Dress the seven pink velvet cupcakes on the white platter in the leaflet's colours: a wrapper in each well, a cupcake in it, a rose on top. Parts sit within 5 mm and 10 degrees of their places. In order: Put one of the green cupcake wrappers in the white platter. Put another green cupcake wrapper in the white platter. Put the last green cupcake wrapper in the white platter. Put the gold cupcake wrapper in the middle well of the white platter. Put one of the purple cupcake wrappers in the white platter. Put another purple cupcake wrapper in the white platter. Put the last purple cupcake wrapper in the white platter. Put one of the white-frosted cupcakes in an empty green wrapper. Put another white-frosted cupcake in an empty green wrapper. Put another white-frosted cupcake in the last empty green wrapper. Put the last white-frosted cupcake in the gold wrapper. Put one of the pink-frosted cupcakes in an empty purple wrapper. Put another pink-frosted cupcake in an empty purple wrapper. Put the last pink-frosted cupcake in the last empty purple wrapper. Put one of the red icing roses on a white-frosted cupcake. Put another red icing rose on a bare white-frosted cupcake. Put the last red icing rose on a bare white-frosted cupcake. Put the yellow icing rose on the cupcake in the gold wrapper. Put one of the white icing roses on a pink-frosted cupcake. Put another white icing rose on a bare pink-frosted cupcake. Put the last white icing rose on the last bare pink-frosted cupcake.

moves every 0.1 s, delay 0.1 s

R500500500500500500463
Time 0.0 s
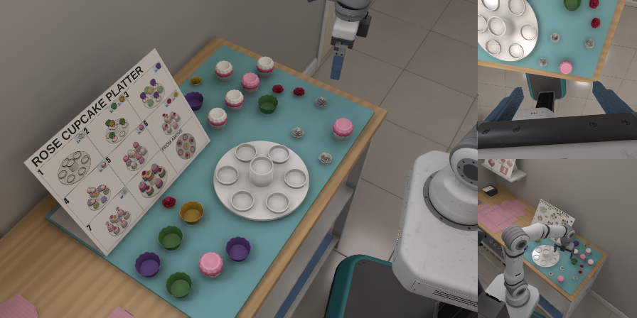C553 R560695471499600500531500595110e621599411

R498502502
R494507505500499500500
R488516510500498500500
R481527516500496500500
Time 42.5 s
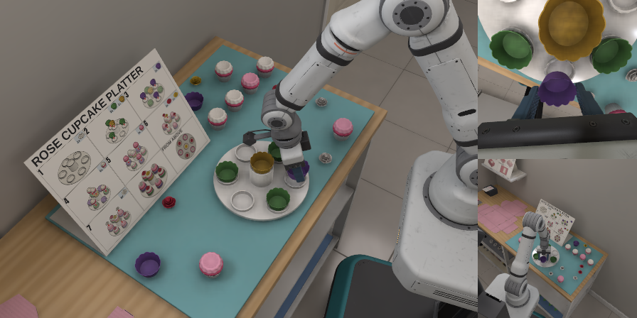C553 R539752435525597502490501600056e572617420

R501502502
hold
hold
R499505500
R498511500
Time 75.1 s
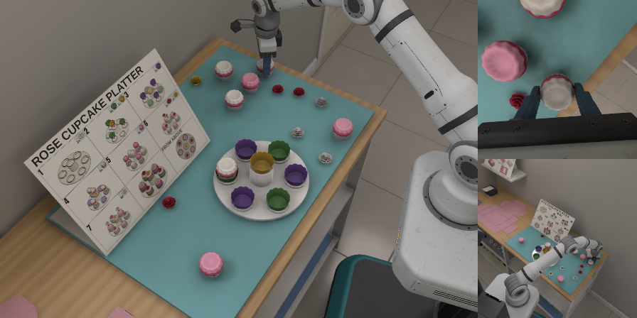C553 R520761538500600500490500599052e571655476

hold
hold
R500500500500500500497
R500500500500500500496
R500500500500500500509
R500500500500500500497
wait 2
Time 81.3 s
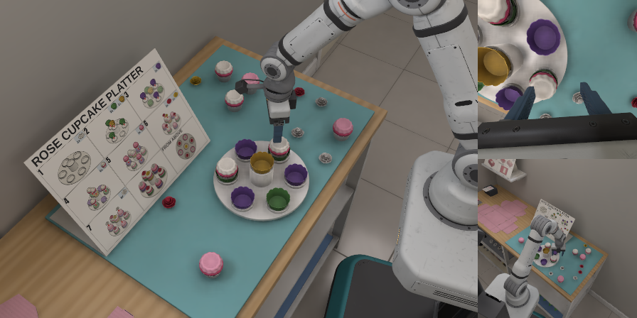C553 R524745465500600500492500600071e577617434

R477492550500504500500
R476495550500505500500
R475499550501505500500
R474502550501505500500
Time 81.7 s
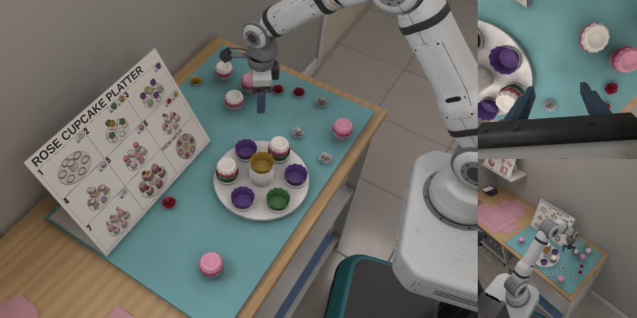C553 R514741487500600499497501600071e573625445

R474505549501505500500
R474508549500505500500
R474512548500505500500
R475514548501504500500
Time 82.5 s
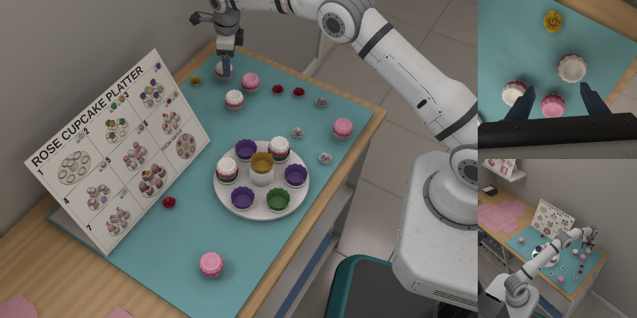C553 R492749528500600499510500599071e558664469

R495504508
R499501502
hold
hold
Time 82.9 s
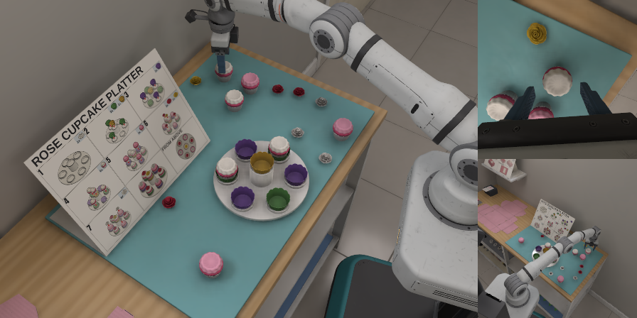C553 R489752533500600500511500599071e556674471

R499505500500500500497
R499511500500500500496
R499515500
R499515500
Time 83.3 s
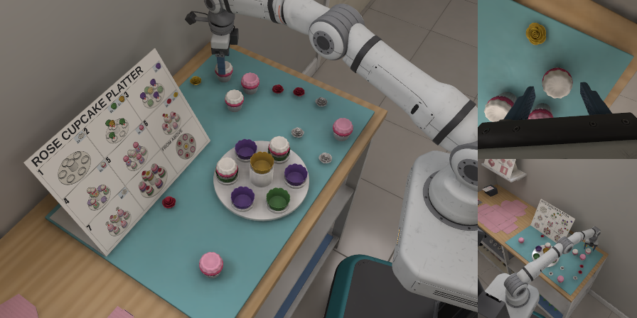C553 R489754533500600500511500599068e556676472

R499512500500500501497
R499509500
R501506500500500500497
R501504500
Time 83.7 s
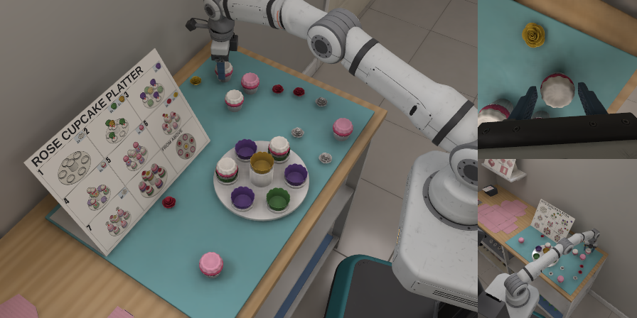C553 R489760533500600500511500599064e555678472

R500502500500500500497
R500500500
R500499500500500500497
hold
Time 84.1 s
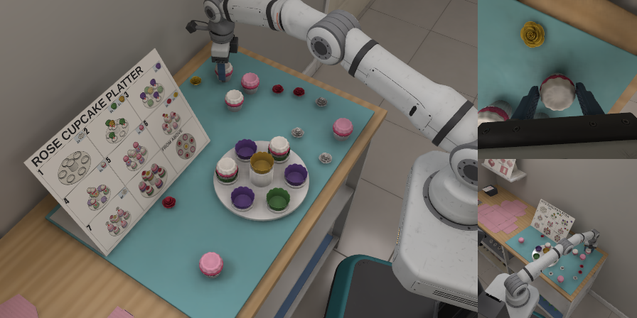C553 R489761533500600500511500599058e555679472

R500500500500500500497
hold
hold
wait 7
R500500500500500500497
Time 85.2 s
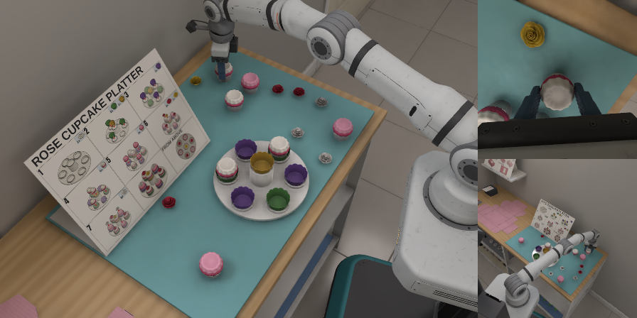C553 R489761533500600500511500599052e555680472

R500500500500500500496
R500500500500500500509
R500500500500500500497
hold
hold
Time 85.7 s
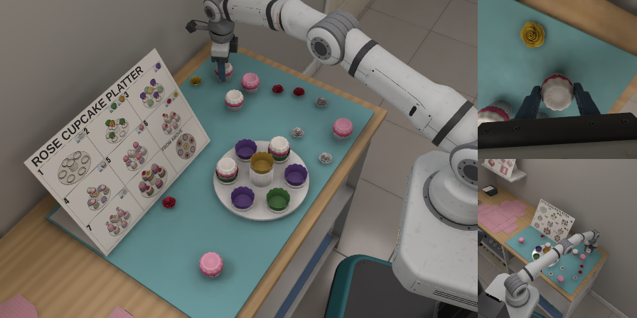C553 R489761533500600500511500599051e555680472

hold
hold
R500499500500500500496
R500497500500500500509
R501490500500500500497
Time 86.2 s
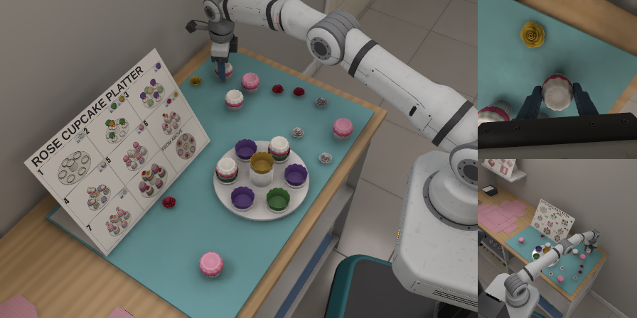C553 R489761533500600500511500599048e555680472

R501479496500500500496
R502468487500500500509
R503463476500500500497
R506464464
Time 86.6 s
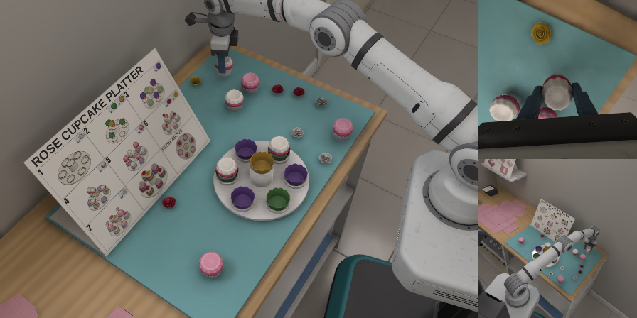C553 R489751530500600500511500599046e556672470

R508469456500500500496
R510473452500500500509
R511475451499500500497
R512477450499500499496
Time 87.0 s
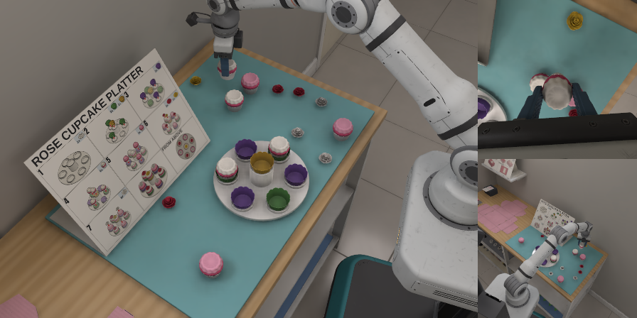C553 R493738511500600501511499599045e560647459

R512479450500500499509
R513481450500500500497
R514483450
R516484449499500500509
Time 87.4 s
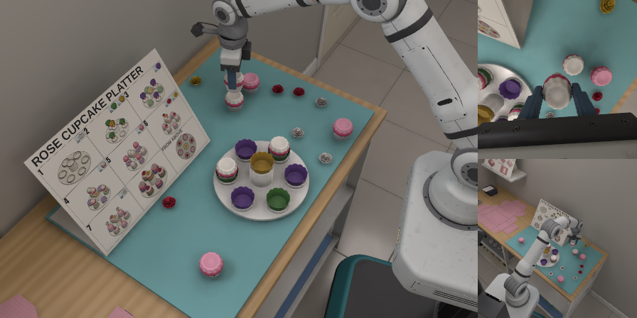C553 R499729489500600501511499599045e567630446

R516485449
R516487449
R517489449
R518492448
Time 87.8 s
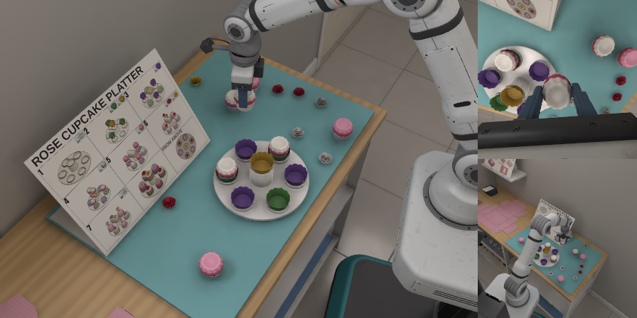C553 R506724467499600500511500599045e575618433

R519495448
R519499449
R519503450500500500509
R520509450
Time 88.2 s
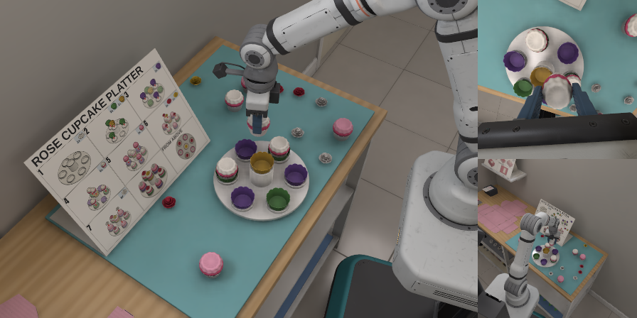C553 R514722445500600500511500599046e584610421

R520516452
R519524456
R516532463
R513539471
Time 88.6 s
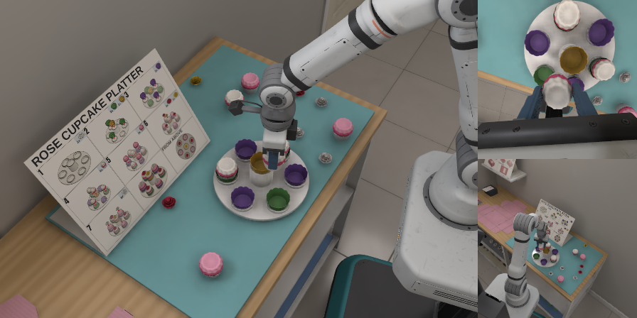C553 R523731425500600501511499599046e588607413

R509540480499500500509
R505531490
R502518497
R501507500
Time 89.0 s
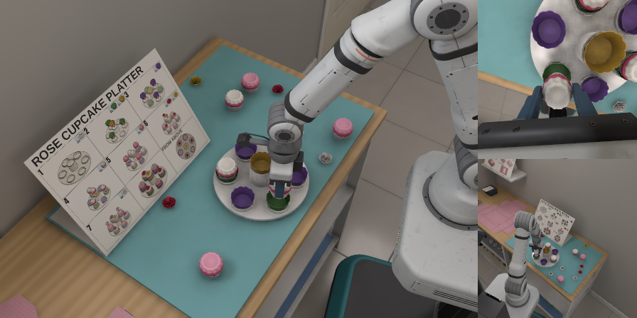C553 R526746418500600500512500599046e580611411

hold
hold
R499506500
R498513500
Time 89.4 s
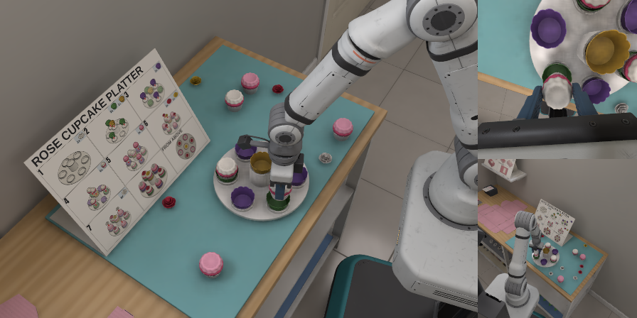C553 R526747418500600500512500599046e578612411

R498517499
R499516499
R500512500
R500509500
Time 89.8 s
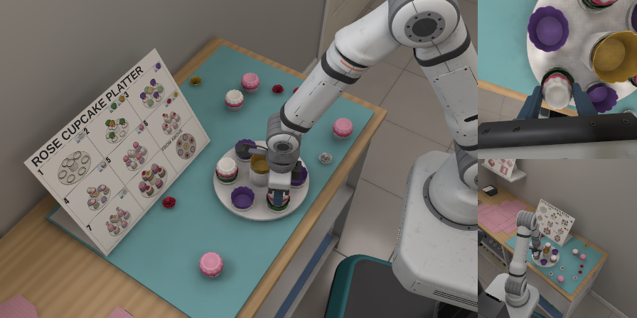C553 R525754417500600500512500599046e573615412

R500505500
R500502500500499500525
hold
hold
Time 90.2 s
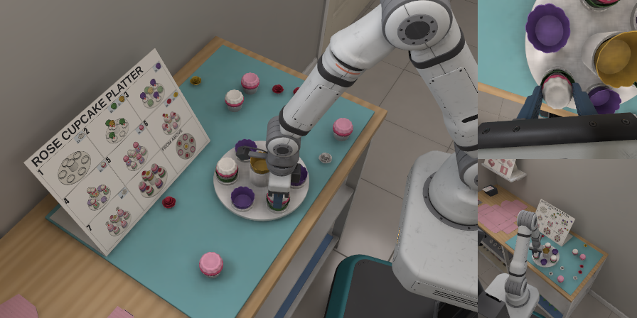C553 R525756417500600500511500599048e570617412

hold
hold
hold
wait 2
R500493500
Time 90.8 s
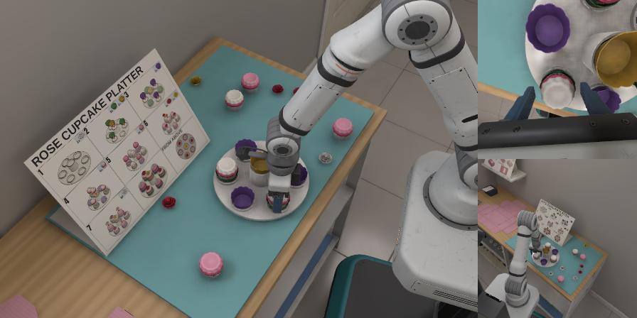C553 R525756417500600500511500599071e570617412

R500484501
R501474503
R501469508
R500470520
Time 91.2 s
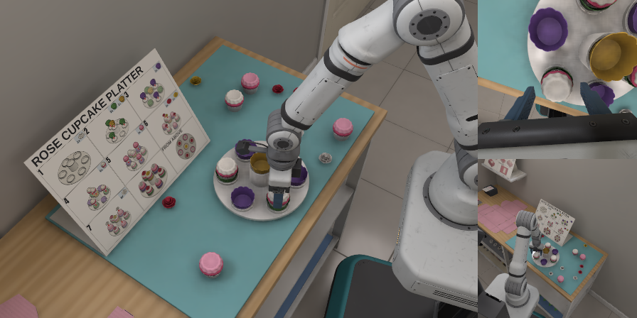C553 R525750418500600500511500599071e576613412

R498476533
R494484544500498499500
R489490548500497499500
R485495549500496500500
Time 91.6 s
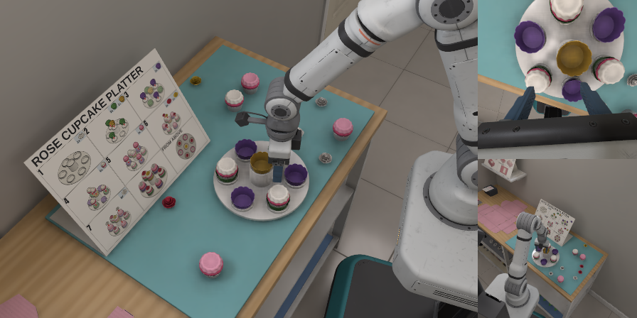C553 R524739431500600500509500600071e583610417

R482499549500496500500
R480501549501496500500
R480503549501495500500
R480506548500495500500
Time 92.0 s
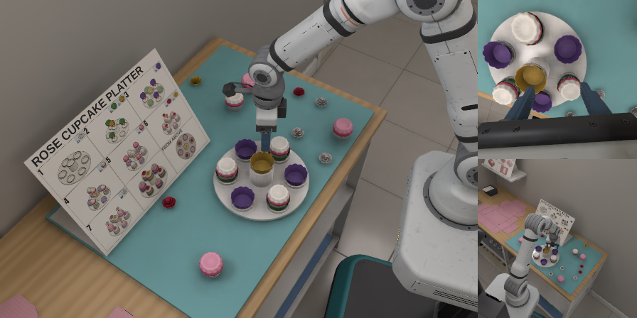C553 R517738452500600500503500600071e578614427

R480508548500495500500
R480509548501496500500
R480510547501496500500
R482513547501496500500
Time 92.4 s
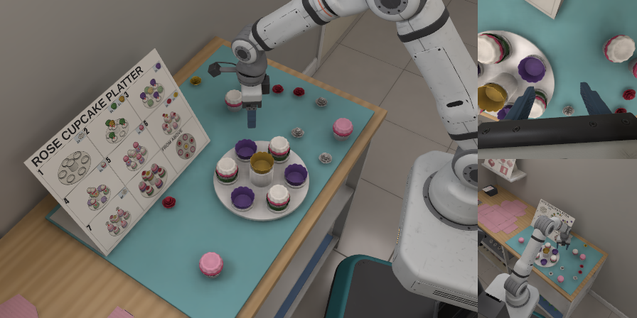C553 R508741473500600499496501600071e570623438

R483515547501497500500
R485517546500498501500
R488517541500498501500
R492514530
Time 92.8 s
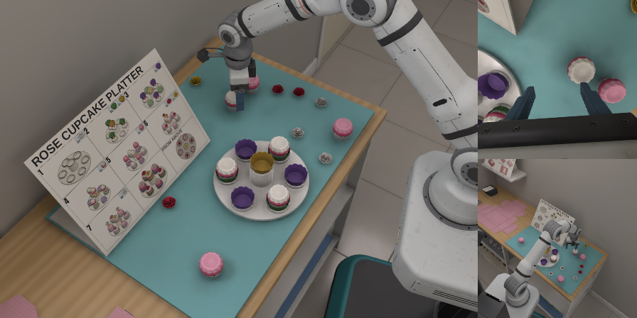C553 R500747493500600499491501600071e563636450

R495510518
R498505507
R500502502
hold
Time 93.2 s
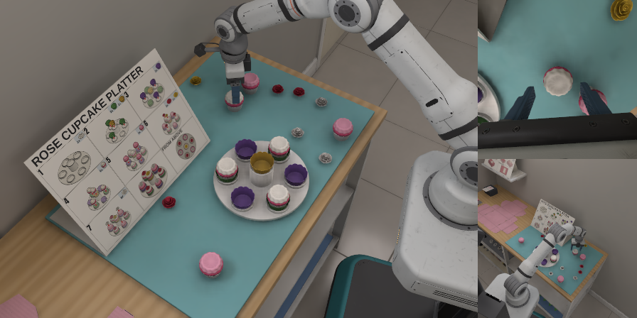C553 R498752503500600500490500600071e560644456

hold
R500505500500500500497
R499510500500500500496
R498514500
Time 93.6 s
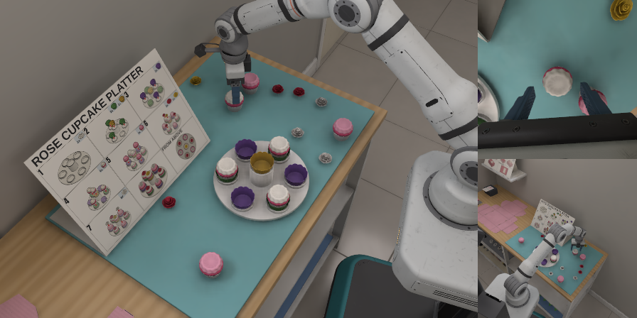C553 R498753503500600500490500600071e560644456

R499514500500500500497
R500513500
R500510500500500500497
R500506500
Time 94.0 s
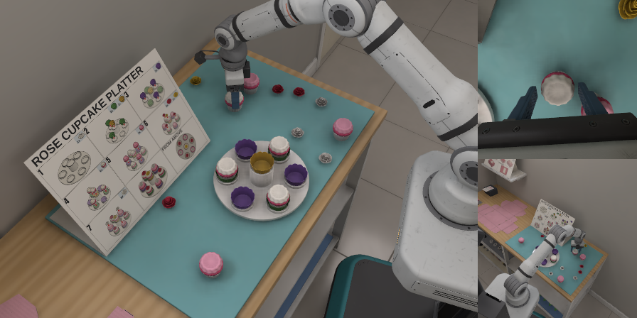C553 R497759503500600500490500600064e558648457

R500503500501500500497
hold
R500500500500500500497
R500500500
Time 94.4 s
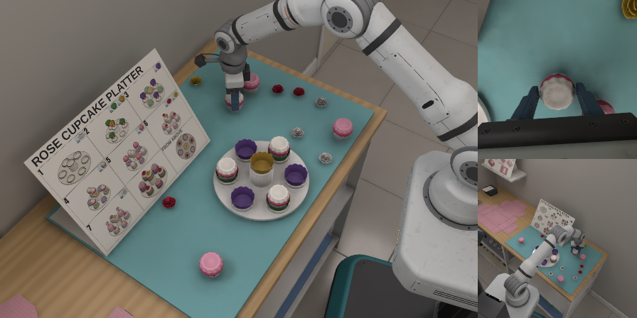C553 R497761503500600500490500600058e558649457

R500500500500500500497
hold
hold
hold
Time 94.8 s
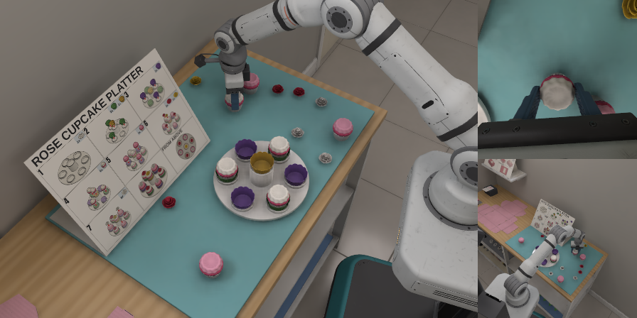C553 R497761503500600500490500600052e558649457

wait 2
R500500500500500500497
R500500500500500500496
R500500500500500500509
R500500500500500500497
R500500500500500500496
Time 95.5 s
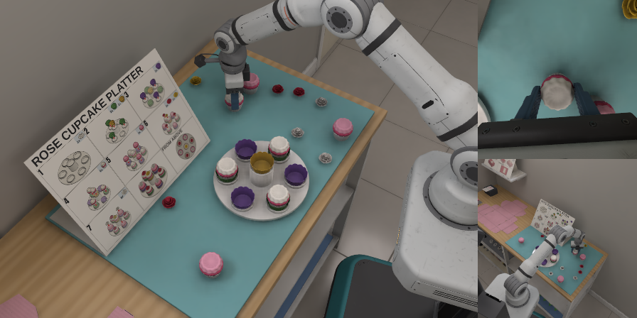C553 R497761503500600500490500600051e558649457

hold
hold
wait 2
R501493500
R501486498
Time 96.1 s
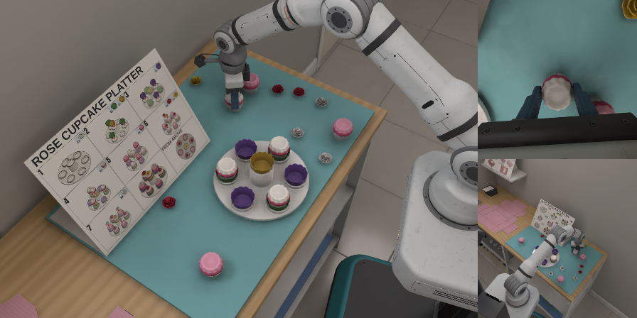C553 R497761503500600500490500600048e558649457

R503480491
R506477482
R510474471
R512472463
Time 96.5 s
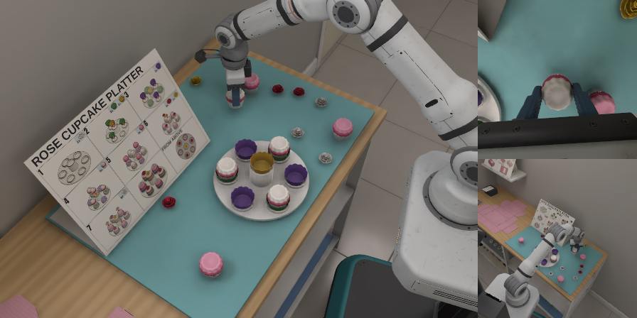C553 R498754499500600500490500600047e560642454

R513472459
R513474458
R513476457
R513479455
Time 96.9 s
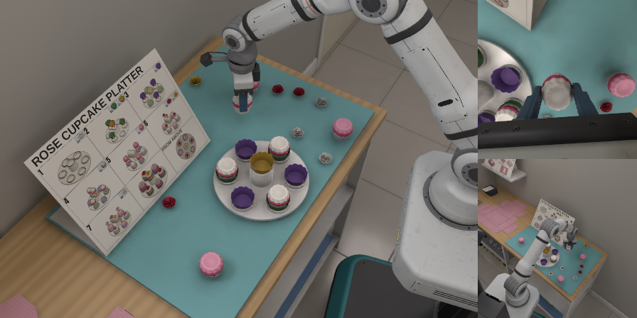C553 R504742482500600501490499600047e567628443

R513483453
R512486452
R512491452
R513495452
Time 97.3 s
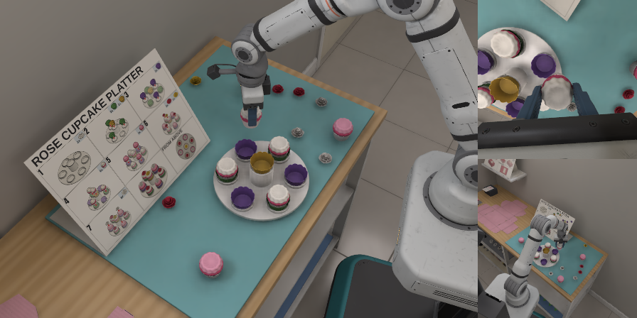C553 R509734462500600501490499600047e575617431

R513500453
R511503457
R508505469
R505505482
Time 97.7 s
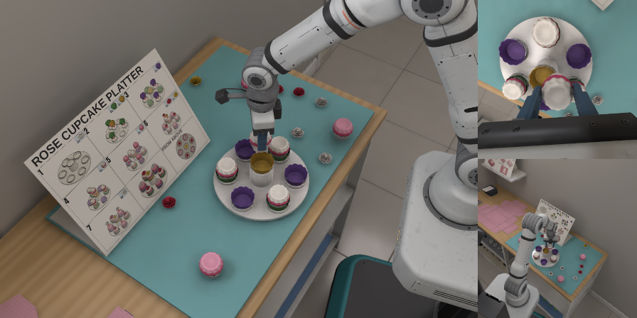C553 R515734442500600501490499600047e579612421

R502504492
hold
hold
hold
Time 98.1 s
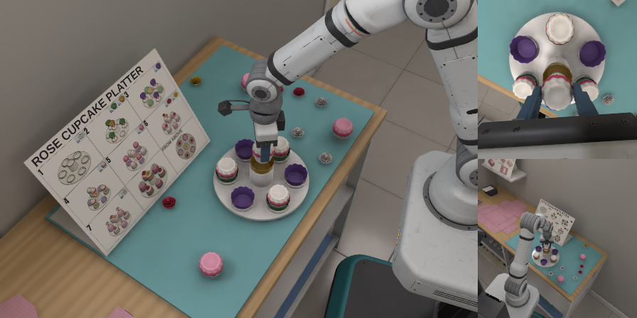C553 R516736437500600500490500600047e579612419

R499507500
R498514499
R498517499
R499516500
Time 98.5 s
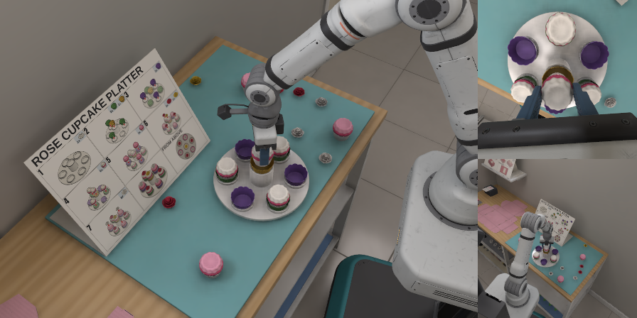C553 R516740437501600500490500600047e577613420

R501513500
R501509500500500501500
R500505500
R500502500500500500524
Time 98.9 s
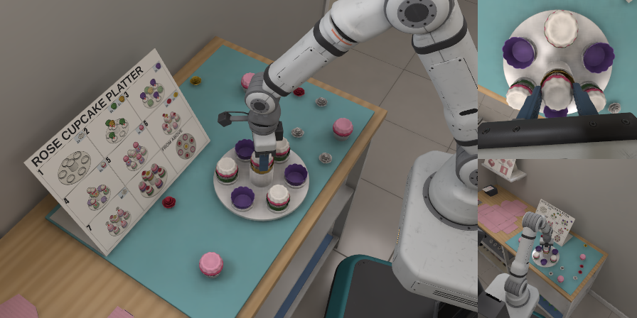C553 R516745437500600500490500600047e574616420

hold
hold
hold
hold
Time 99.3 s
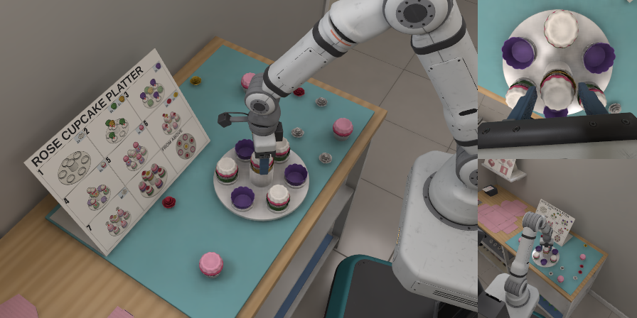C553 R516745437500600500490500600070e573616421

hold
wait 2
R500492500
R500484500
R499480497
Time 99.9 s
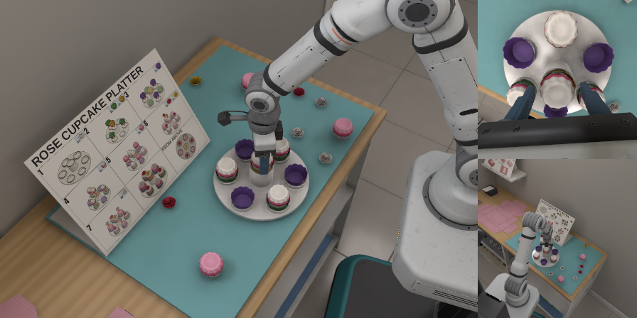C553 R515743437500600500490500600071e574615420

R497481492
R489484480
R482487467
R478492457
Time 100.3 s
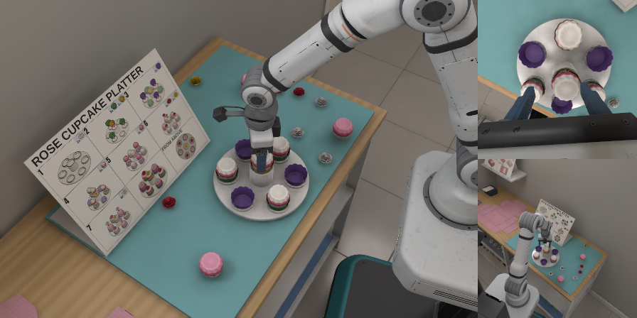C553 R512735431500600500490500600071e578613417

R476496453
R476501452
R476506452
R477512453
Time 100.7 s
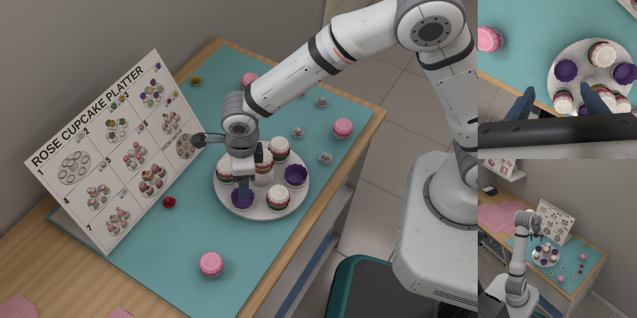C553 R502734410501600500490500600071e573615409

R478517454
R479521454500500501500
R480523455
R482524457
